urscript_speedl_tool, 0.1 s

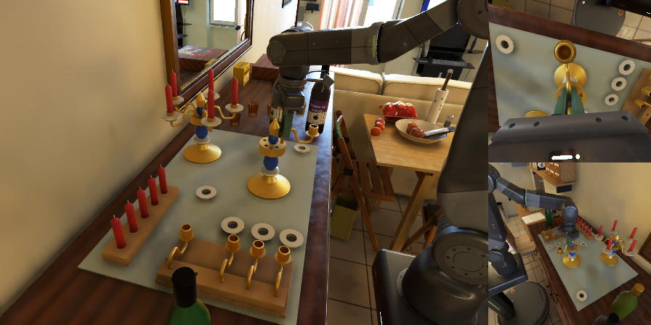R 129 374 740, 0 100 0, 5 0 -100, 7. Base. Camera 563, 2 54 84, 100 -4 0

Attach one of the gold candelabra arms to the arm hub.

speedl(in_tool([0.000, 0.004, 0.022, 0.00, 0.00, 0.00]), a=5)
rq_move(254)
set_base([0.000, 0.000, 0.00])
